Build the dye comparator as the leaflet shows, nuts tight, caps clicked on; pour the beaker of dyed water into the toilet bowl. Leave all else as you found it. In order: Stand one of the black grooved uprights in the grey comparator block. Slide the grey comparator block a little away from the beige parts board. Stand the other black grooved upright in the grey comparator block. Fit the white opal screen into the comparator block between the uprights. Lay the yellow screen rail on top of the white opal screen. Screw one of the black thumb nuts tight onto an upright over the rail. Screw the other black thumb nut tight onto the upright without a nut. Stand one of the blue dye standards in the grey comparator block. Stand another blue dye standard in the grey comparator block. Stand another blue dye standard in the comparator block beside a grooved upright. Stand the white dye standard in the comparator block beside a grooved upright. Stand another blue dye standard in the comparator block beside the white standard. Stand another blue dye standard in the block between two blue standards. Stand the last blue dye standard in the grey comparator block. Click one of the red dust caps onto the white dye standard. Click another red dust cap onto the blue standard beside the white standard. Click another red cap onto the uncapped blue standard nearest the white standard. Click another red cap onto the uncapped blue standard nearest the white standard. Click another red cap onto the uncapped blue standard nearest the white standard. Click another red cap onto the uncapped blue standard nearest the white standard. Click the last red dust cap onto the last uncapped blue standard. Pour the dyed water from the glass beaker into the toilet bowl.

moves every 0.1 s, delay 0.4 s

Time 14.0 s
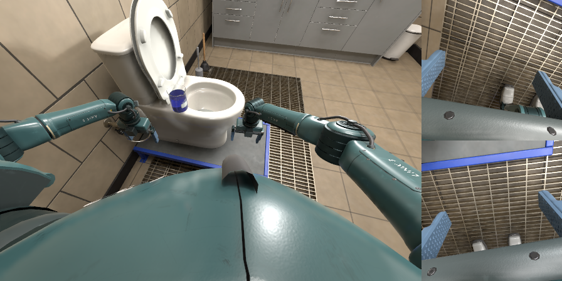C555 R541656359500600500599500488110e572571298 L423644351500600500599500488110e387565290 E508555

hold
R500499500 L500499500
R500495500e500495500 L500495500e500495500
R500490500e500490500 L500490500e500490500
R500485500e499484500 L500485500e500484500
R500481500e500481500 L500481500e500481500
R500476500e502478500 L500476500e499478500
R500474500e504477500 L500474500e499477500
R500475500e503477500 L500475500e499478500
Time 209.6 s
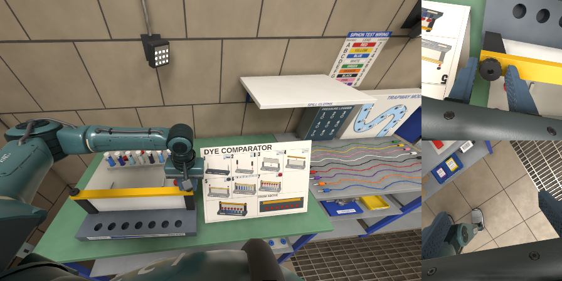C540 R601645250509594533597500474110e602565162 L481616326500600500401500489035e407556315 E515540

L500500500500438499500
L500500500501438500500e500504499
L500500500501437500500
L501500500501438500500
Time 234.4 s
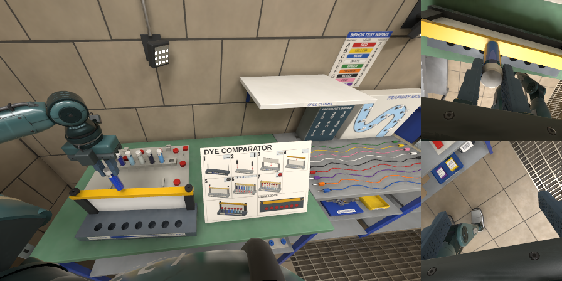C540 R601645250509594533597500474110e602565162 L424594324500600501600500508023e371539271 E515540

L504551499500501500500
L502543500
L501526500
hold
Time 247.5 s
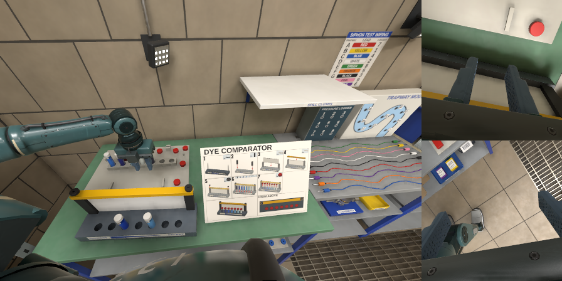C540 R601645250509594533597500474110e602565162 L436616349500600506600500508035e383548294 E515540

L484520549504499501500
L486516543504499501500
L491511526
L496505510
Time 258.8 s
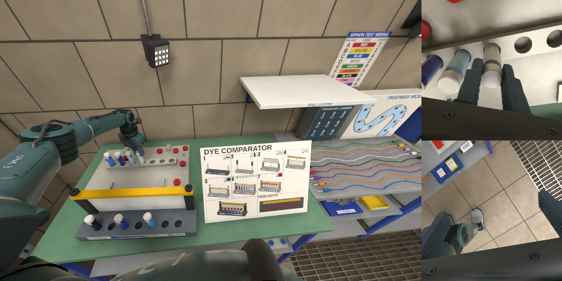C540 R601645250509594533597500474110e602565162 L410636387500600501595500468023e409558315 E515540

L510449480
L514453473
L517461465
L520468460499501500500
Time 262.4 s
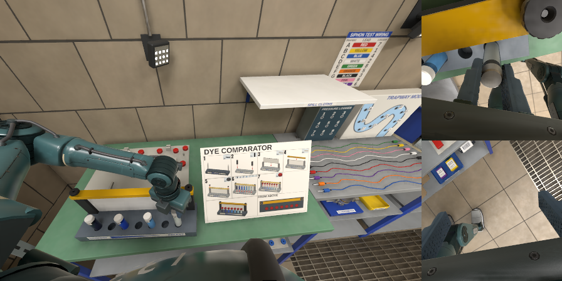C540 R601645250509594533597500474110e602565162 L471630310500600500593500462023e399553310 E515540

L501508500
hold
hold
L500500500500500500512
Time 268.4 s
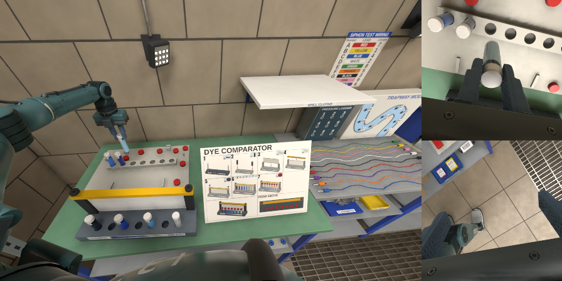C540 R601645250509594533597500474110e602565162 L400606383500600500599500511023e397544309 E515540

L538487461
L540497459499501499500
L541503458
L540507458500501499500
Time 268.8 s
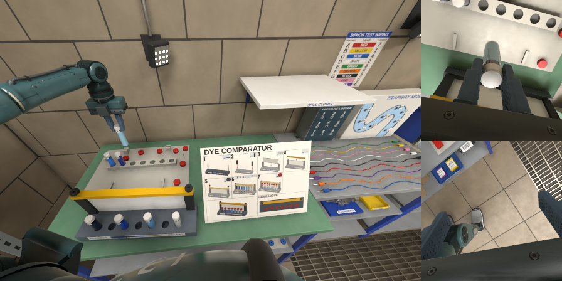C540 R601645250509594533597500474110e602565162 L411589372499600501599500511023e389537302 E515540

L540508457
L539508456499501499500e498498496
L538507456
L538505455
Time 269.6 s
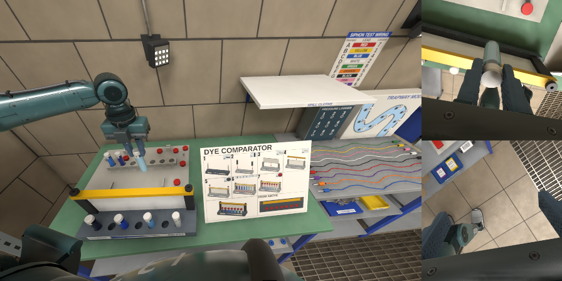C540 R601645250509594533597500474110e602565162 L442590338500600501600500508023e382537293 E515540

L515543472
L509553483500501499500
L505555490500501499500e506515507
L502553494500501499500e507513507
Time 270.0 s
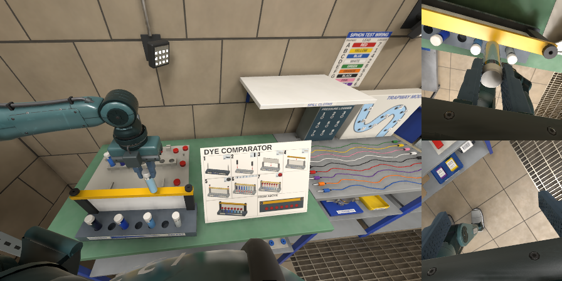C540 R601645250509594533597500474110e602565162 L455593319499600501600501507023e384537296 E515540

L501546497e507515506
L501528498500501500500e504511504
L500510500
hold
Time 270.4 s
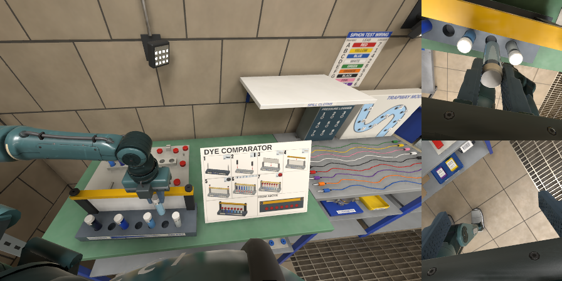C540 R601645250509594533597500474110e602565162 L458615312500600500600500506023e386543299 E515540

hold
L500504497
L500509494
L500511494
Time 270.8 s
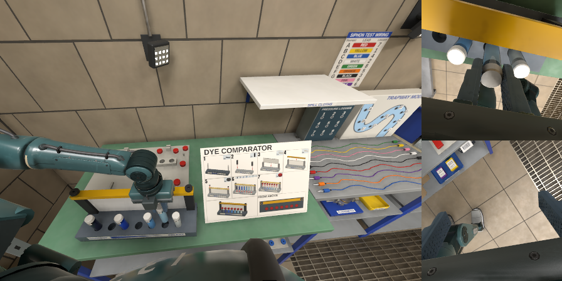C540 R601645250509594533597500474110e602565162 L459625312500600500600500505023e388548301 E515540

L500510497
L499509499
L500510500
L500511500
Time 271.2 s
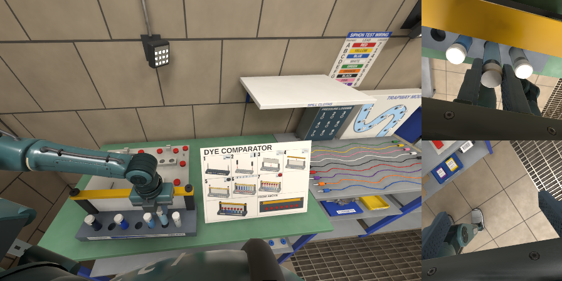C540 R601645250509594533597500474110e602565162 L459628310500600500600500505023e388548301 E515540

L500512500
L500512500
L500512500
L500508500
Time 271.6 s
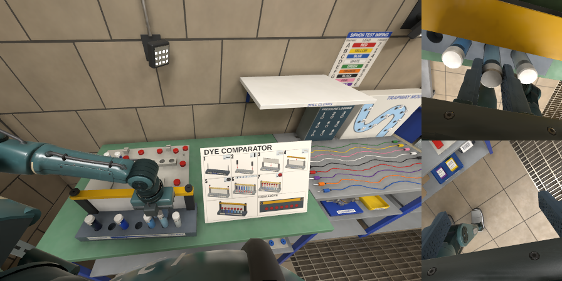C540 R601645250509594533597500474110e602565162 L459632310500600500600500505023e389550301 E515540

hold
hold
L500500500500500500512
hold
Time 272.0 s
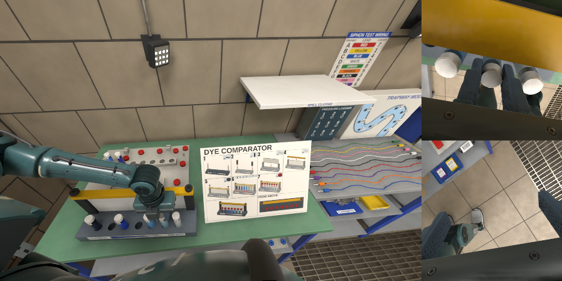C540 R601645250509594533597500474110e602565162 L458637310500600500600500505023e390552302 E515540

hold
hold
L500491500
L500475500
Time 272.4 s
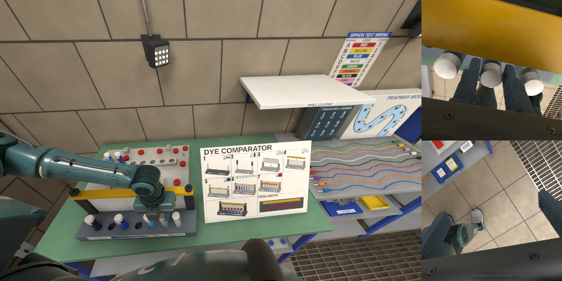C540 R601645250509594533597500474110e602565162 L458637310500600500600500505033e390553302 E515540

L498460504
L495452511e489479491
L489455523500499500500e489479489
L483465535501499500500
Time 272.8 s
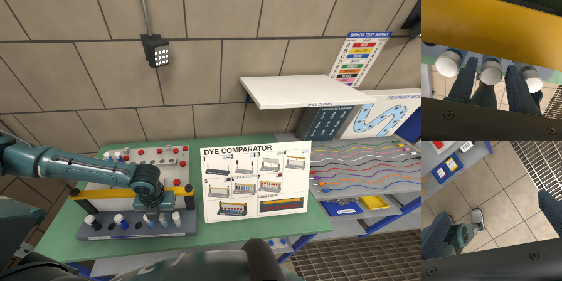C540 R601645250509594533597500474110e602565162 L458635310500600500600500505035e390552302 E515540

L478478545
L476488550502499500500
L474495551
L472499550503499501500
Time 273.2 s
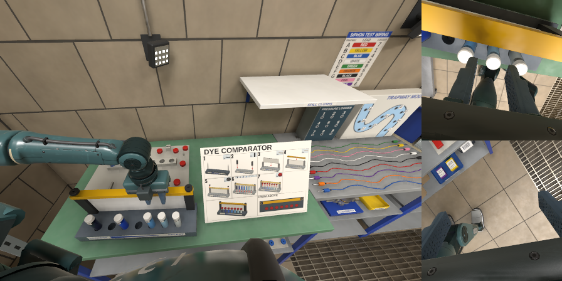C540 R601645250509594533597500474110e602565162 L455616316500600501600500506035e385545298 E515540

L468502548
L464506545503499500500
L461509542503499500500
L459511539e501501502
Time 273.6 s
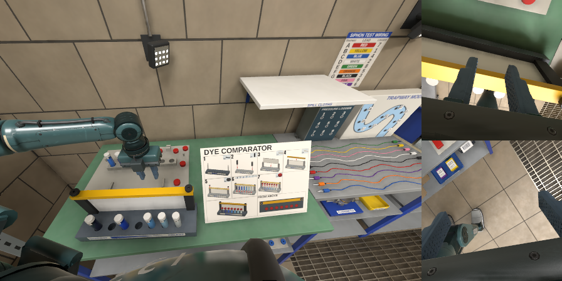C540 R601645250509594533597500474110e602565162 L445612337500600503600499507035e383542295 E515540

L458512536503500501500e502500503
L456514535503499501500e503501504
L454515533503499501500
L454516532502499500500
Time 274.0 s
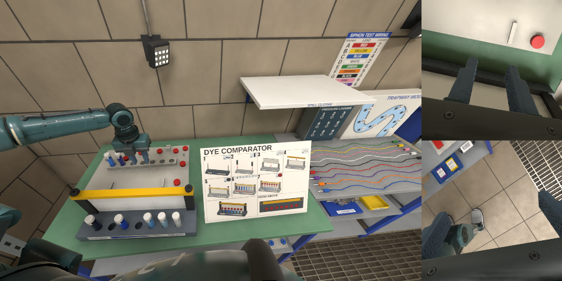C540 R601645250509594533597500474110e602565162 L430614355500600506600499508035e383543295 E515540

L453516531503499500500
L454517529
L454518527503499501500
L456518526
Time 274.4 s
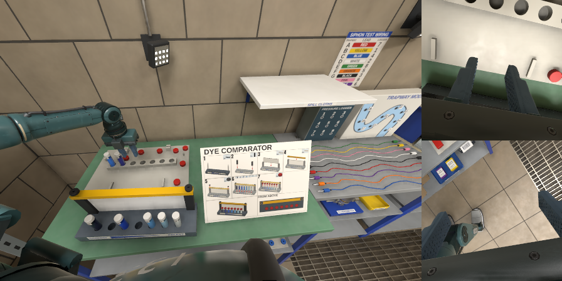C540 R601645250509594533597500474110e602565162 L411620369499600509600500509035e385543297 E515540

L467513519
L484507509501500501500
hold
hold
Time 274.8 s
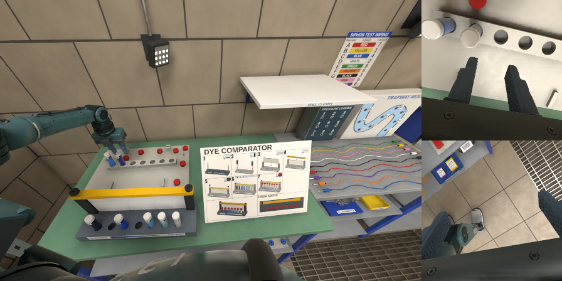C540 R601645250509594533597500474110e602565162 L392627381499599512599499511035e389548302 E515540

hold
L500510501
L499518502501500500500
L500522502
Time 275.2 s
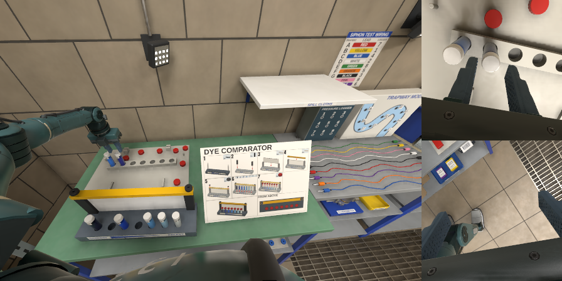C540 R601645250509594533597500474110e602565162 L385629384499599513599500511035e394551306 E515540

L500518501
L500511500
hold
hold
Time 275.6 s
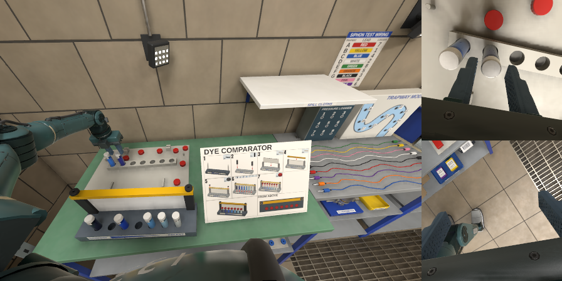C540 R601645250509594533597500474110e602565162 L385634385499599514599500511035e395553307 E515540

L500500500500500500464
hold
hold
hold
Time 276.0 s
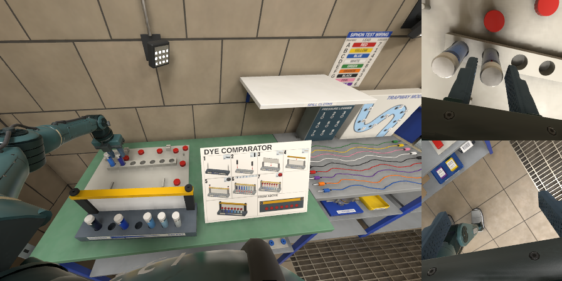C540 R601645250509594533597500474110e602565162 L385638385499599514599500511035e397556308 E515540

hold
hold
L500484500e494487498
L500466500
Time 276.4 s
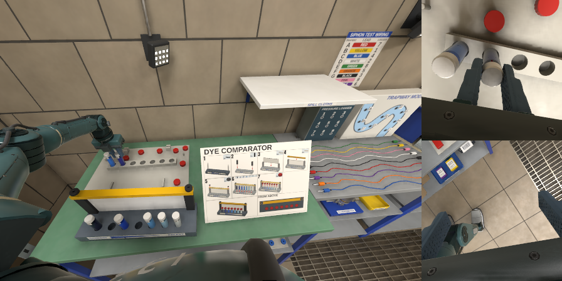C540 R601645250509594533597500474110e602565162 L385638385499599514599500511024e397556308 E515540

L500450498
L501446496
L501444494
L502445490
L503446484
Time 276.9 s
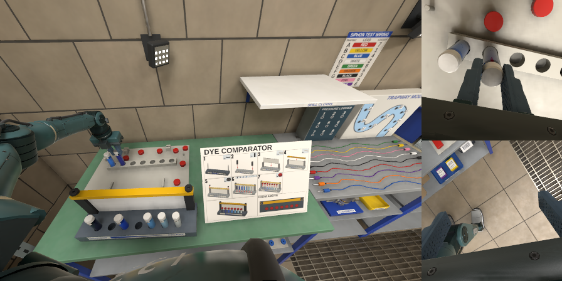C540 R601645250509594533597500474110e602565162 L385632385499599514599500511023e395552307 E515540

L505449478
L507455470
L509463461
L511474453499501500500
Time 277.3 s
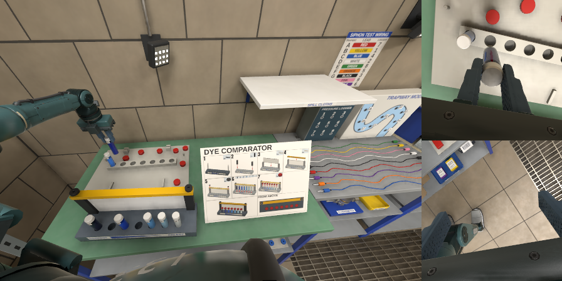C540 R601645250509594533597500474110e602565162 L386609382499599515599500510023e387543300 E515540

L513485448
L514493446499501499500
L515497445
L517500444499501499500e489510456
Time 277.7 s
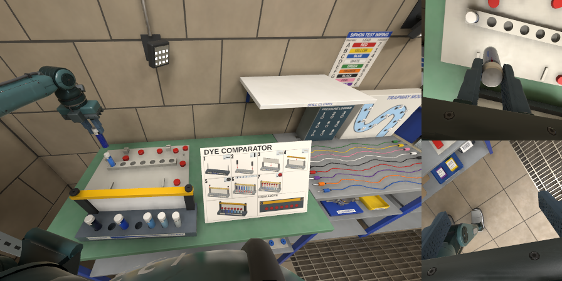C540 R601645250509594533597500474110e602565162 L388590370498599515599500510023e379539288 E515540

L519501445e492512458
L520503446499501499500e495513460
L522506448499501499500
L523516452499501499500
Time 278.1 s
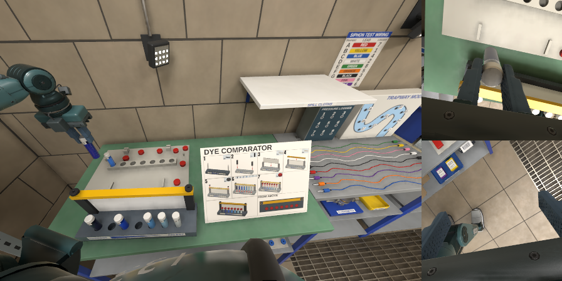C540 R601645250509594533597500474110e602565162 L393585351498599515600500509023e371541270 E515540

L522527457499501499500
L518539467499502499500e502503474
L513548477e502501483
L508554485e501500491
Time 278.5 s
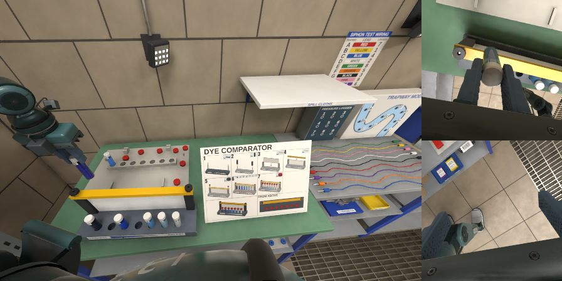C540 R601645250509594533597500474110e602565162 L402586326498599515600500508023e369545253 E515540

L505555490e500497500
L503552495500501500500e499496510
L501544497e499496514
L500527499e499498509
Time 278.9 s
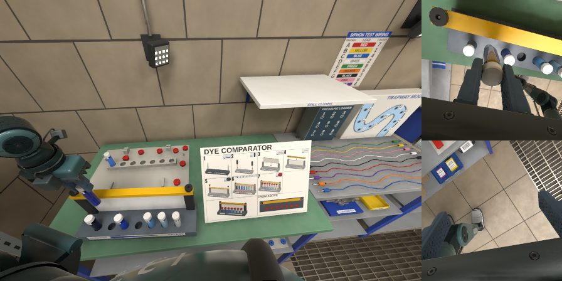C540 R601645250509594533597500474110e602565162 L409601312499599514600500506023e369547242 E515540

L500510499
hold
hold
L499504498500501500500
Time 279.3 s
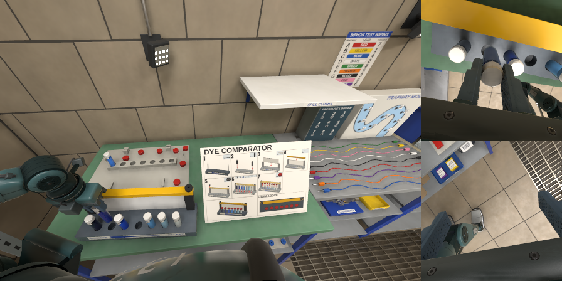C540 R601645250509594533597500474110e602565162 L411622310499599514600500505023e369545245 E515540

L498510496
L497512496
L499510498
L499509499
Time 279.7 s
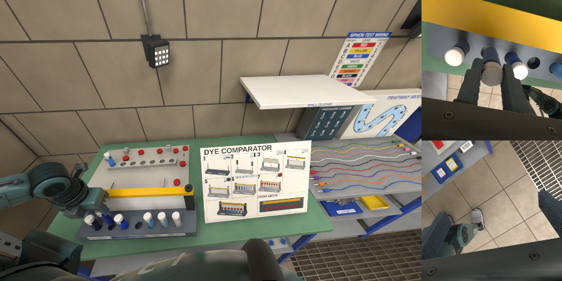C540 R601645250509594533597500474110e602565162 L411625309499599514600500505023e369545246 E515540

L500509500
L500510500e499496508
L500512500e500495512
L500513500e499495511
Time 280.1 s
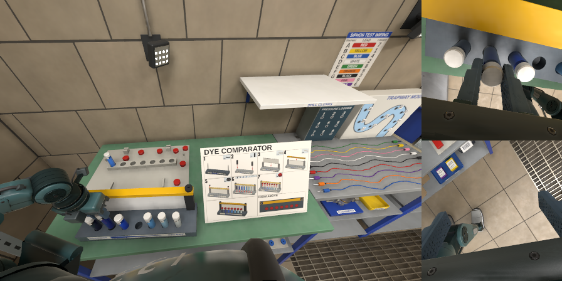C540 R601645250509594533597500474110e602565162 L410629308499599514600500505023e369545246 E515540

L500512499e500496512
L500507499
L500502500
hold
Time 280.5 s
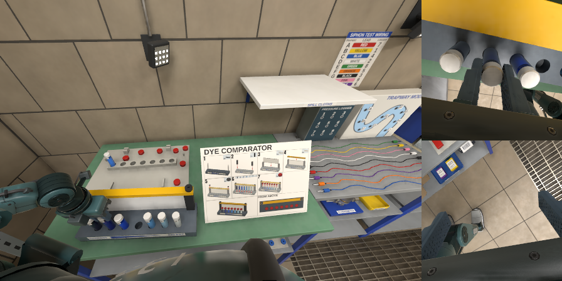C540 R601645250509594533597500474110e602565162 L410634308499599514600500505023e368544250 E515540

hold
L500501500500500500512
hold
hold
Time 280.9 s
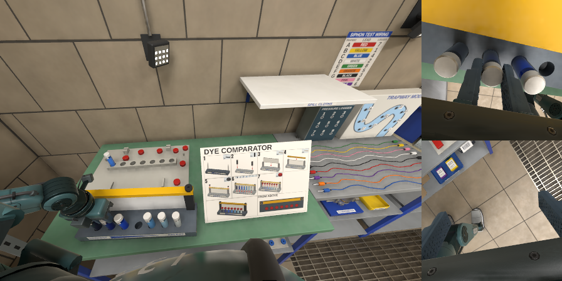C540 R601645250509594533597500474110e602565162 L410637308499599514600500504023e368542253 E515540

hold
L500491500
L500475501
L499460505500499500500
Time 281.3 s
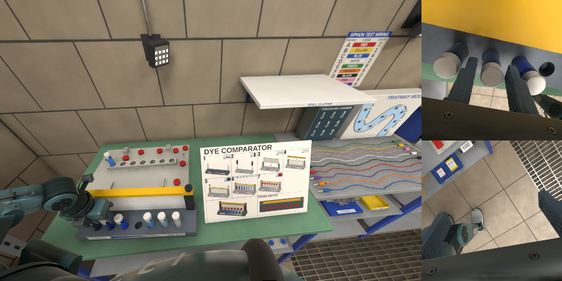C540 R601645250509594533597500474110e602565162 L410637308499599514600500504035e368542253 E515540

L498451511e501503482
L495451521500497500500
L491457533500495500500
L488467543499494500500
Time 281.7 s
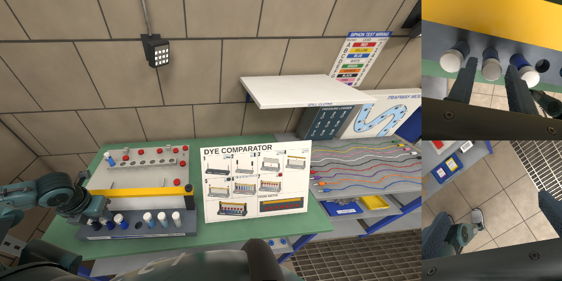C540 R601645250509594533597500474110e602565162 L410630308499599514600500505035e368542250 E515540

L486475551499493500500
L485481553500492500500
L485483554500492500500
L483489553500491501500
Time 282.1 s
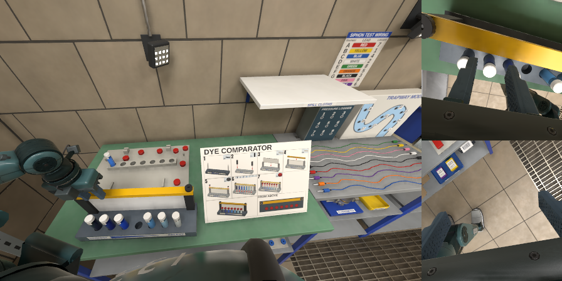C540 R601645250509594533597500474110e602565162 L407611318499599514600500510035e368543247 E515540

L480496553501491501500
L477505552501491501500
L474513550501490500500
L472521546500490501500
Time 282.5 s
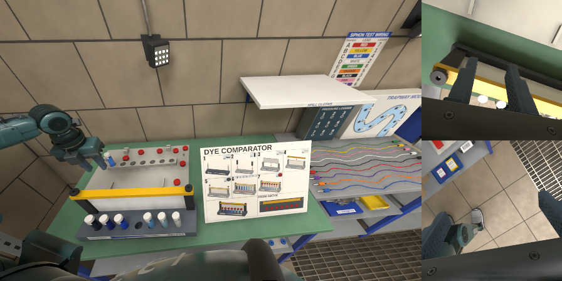C540 R601645250509594533597500474110e602565162 L401603340498599513598499521035e370542264 E515540

L471528542501491501500e519501538
L471532538501491501500e522505538
L470536535501491501500e526510537
L472536531501492501500
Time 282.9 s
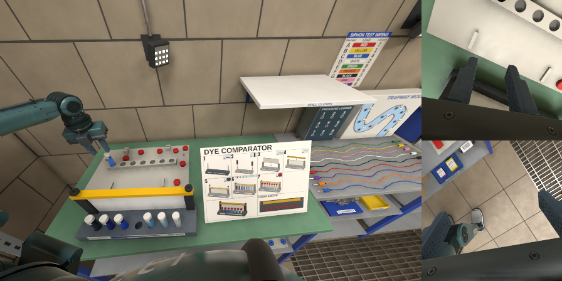C540 R601645250509594533597500474110e602565162 L391606361497599512594499534035e375541280 E515540

L476532526501494501500
L480528520501495501500
L488518511
hold
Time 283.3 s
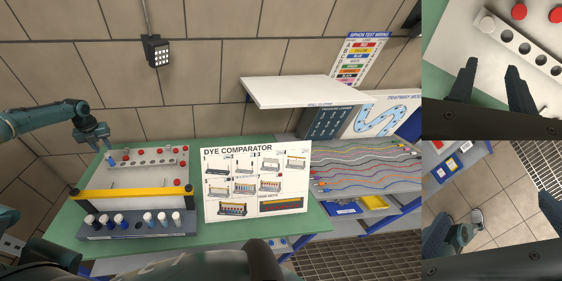C540 R601645250509594533597500474110e602565162 L380620377495599512589499546035e384543297 E515540

L497501500
hold
hold
hold
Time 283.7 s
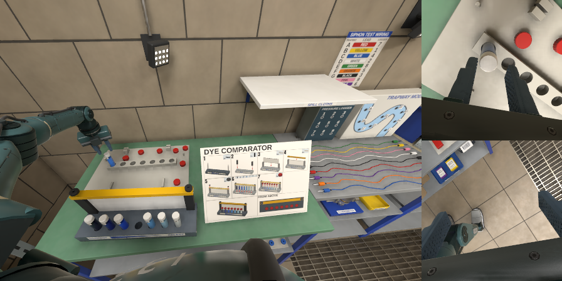C540 R601645250509594533597500474110e602565162 L373629383494599512586499551035e396552308 E515540

hold
L499509499500499500500
L499519499
L500523500
L500519500
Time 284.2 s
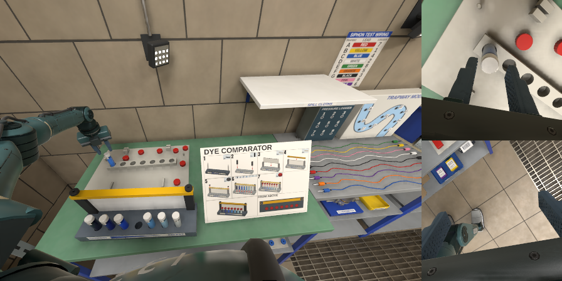C540 R601645250509594533597500474110e602565162 L373629383493599512586499551035e397552308 E515540

L500511500
hold
hold
L500500500500500501464
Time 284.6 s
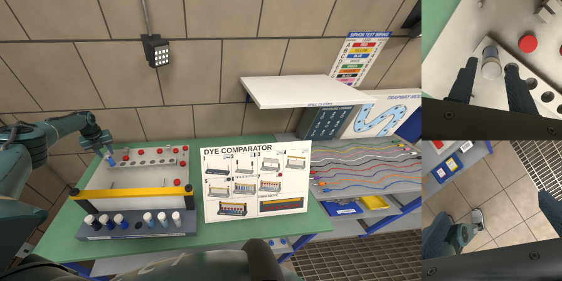C540 R601645250509594533597500474110e602565162 L373635383493599512585500552035e400556310 E515540

hold
hold
hold
hold
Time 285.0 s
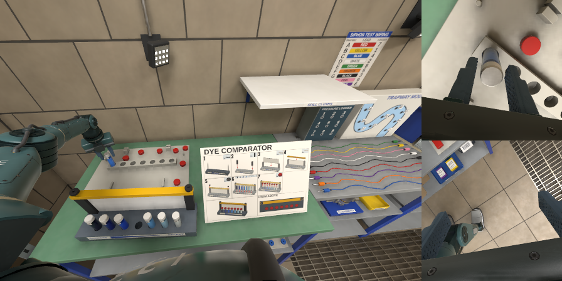C540 R601645250509594533597500474110e602565162 L372638383493599512585499552035e402558311 E515540

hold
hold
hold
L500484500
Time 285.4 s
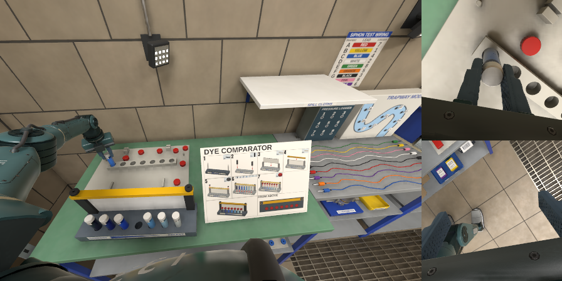C540 R601645250509594533597500474110e602565162 L373638383492599512585500552023e401558310 E515540

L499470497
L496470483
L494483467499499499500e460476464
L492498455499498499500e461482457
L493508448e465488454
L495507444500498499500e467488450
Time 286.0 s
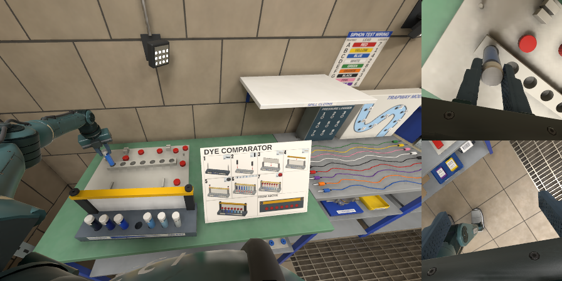C540 R601645250509594533597500474110e602565162 L372630382492599512585500552025e397554308 E515540

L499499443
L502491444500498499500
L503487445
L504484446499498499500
